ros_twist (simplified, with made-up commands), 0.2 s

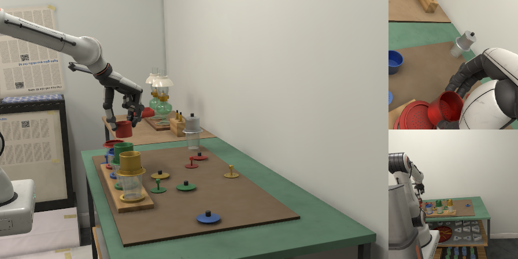R 503 164 961, 2 0 -100, 85 53 2, 51, tips 21 29 176, 34 102 178, 9 102 178, -14 61 79, -31 59 72. Base. Camera 307 -1441 1270, 26 94 -21, 96 -28 -3

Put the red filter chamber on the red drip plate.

twist: {linear: {x: -0.110, y: 0.030, z: -0.026}, angular: {x: -0.04, y: 0.00, z: 0.10}}
gripper: {position: 0.036}
thumb: {thumb_x: 0.000, thumb_y: 0.000, thumb_z: 0.000}
index: {index_x: 0.000, index_y: 0.000, index_z: 0.000}
middle: {middle_x: 0.000, middle_y: 0.000, middle_z: 0.000}
ring: {ring_x: 0.000, ring_y: 0.000, ring_z: 0.000}
little: {little_x: 0.000, little_y: 0.000, little_z: 0.000}
cmd_vel: {linear: {x: 0.000, y: 0.000}, angular: {z: 0.00}}
